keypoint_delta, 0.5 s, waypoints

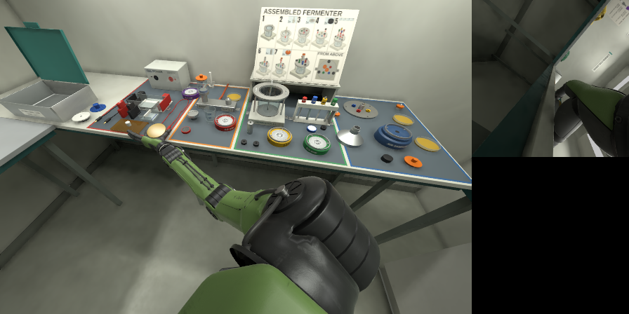R -381 498 600, -16 -6 98, -99 1 -16, 96, tips 25 -16 121, 21 88 127, 4 153 102, -18 145 97. Base. Camera 517, 0 75 66, 100 0 0

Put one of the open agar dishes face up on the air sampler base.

R500484501500499499501499499t502505502i500490500m500500500r500500500 B500500500
